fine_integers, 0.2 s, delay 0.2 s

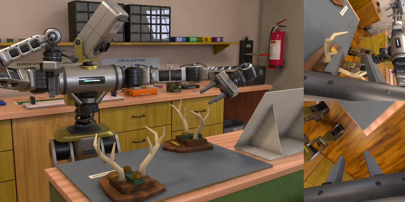R 291 -195 272, -2 -2 -100, 92 -39 -1, 44. L 417 403 235, -15 -88 -45, -71 -22 67, 50. Base. Camera 1568 -394 456, -89 42 -17, 43 90 0
29145,-19532,27187,26088,17291,-424,4420,41657,40276,23549,18575,-8898,3405,5020,0,0,0

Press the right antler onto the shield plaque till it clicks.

29128,-19531,27167,26088,17291,-419,4420,41702,40217,26286,18548,-8890,3429,5019,0,-1,-1
